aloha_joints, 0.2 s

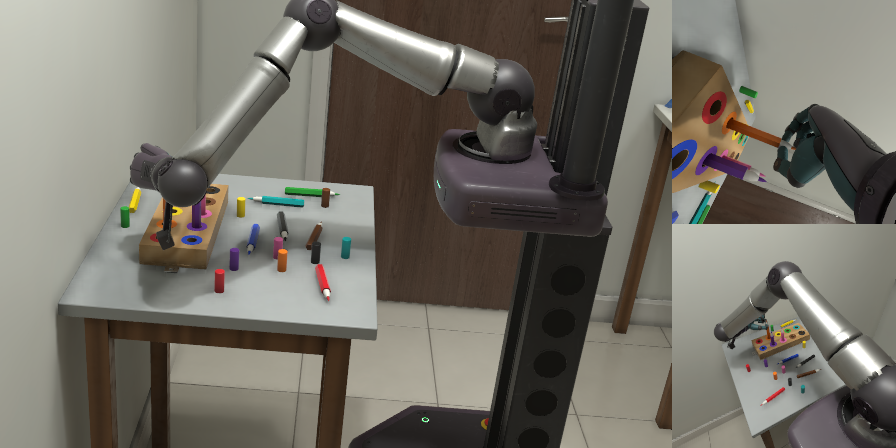R joints -4 73 34 70 73 -97 -121, 640 13 130, -23 -91 -35, 97 -26 2, 1, tips 18 34 106, 18 56 108, 6 44 67, -10 42 59, -21 41 54. Torso joints 701. Base. Camera 344 1515 790, -1 -90 -44, -100 -3 8
[-0.073, 1.268, 0.598, 1.222, 1.268, -1.693, -2.118, 0.01, 0.018, 0.034, 0.106, 0.018, 0.056, 0.108, 0.006, 0.044, 0.067, -0.010, 0.042, 0.059, -0.021, 0.041, 0.054, 0.701, 0.000, 0.000, 0.000]

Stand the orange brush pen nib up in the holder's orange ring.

[-0.074, 1.275, 0.598, 1.220, 1.265, -1.692, -2.114, 0.00, 0.018, 0.037, 0.105, 0.019, 0.053, 0.107, 0.006, 0.044, 0.068, -0.010, 0.042, 0.059, -0.021, 0.041, 0.054, 0.701, 0.000, 0.000, 0.000]
